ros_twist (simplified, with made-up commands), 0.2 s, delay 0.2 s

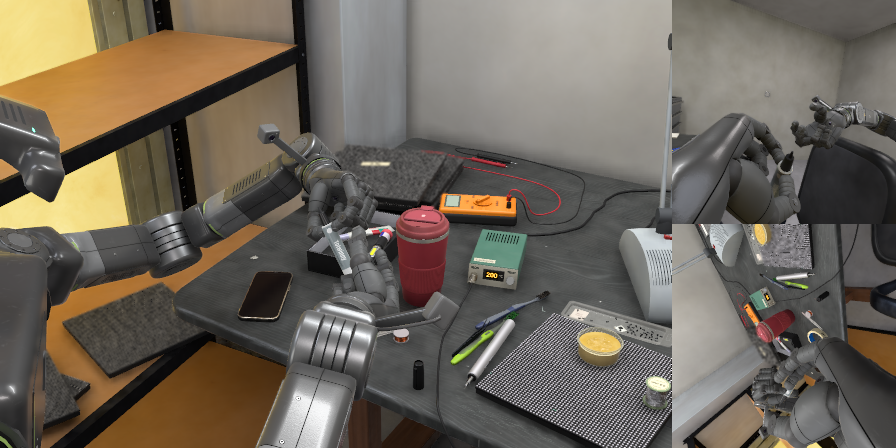R 513 -14 1103, 17 92 35, 42 25 -87, 33, tips 15 23 124, 24 71 126, 6 71 125, -10 40 66, -22 39 60. L 502 130 1048, -39 -81 -43, -60 58 -55, 5, tips 18 -33 106, 19 -60 108, 6 -45 63, -10 -42 56, -22 -41 51. Camera 304 -763 1546, 20 86 -46, 97 -25 -4

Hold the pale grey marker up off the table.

right_twist: {linear: {x: 0.000, y: 0.000, z: 0.000}, angular: {x: 0.00, y: 0.00, z: 0.00}}
right_gripper: {position: 0.034}
right_thumb: {thumb_x: 0.000, thumb_y: 0.000, thumb_z: 0.000}
right_index: {index_x: 0.000, index_y: 0.000, index_z: 0.000}
right_middle: {middle_x: 0.000, middle_y: 0.000, middle_z: 0.000}
right_ring: {ring_x: 0.000, ring_y: 0.000, ring_z: 0.000}
right_little: {little_x: 0.000, little_y: 0.000, little_z: 0.000}
left_twist: {linear: {x: 0.009, y: -0.057, z: 0.111}, angular: {x: -0.52, y: 0.45, z: -0.07}}
left_gripper: {position: 0.000}
left_thumb: {thumb_x: 0.000, thumb_y: 0.000, thumb_z: 0.000}
left_index: {index_x: 0.000, index_y: 0.000, index_z: 0.000}
left_middle: {middle_x: 0.000, middle_y: 0.000, middle_z: 0.000}
left_ring: {ring_x: 0.000, ring_y: 0.000, ring_z: 0.000}
left_little: {little_x: 0.000, little_y: 0.000, little_z: 0.000}
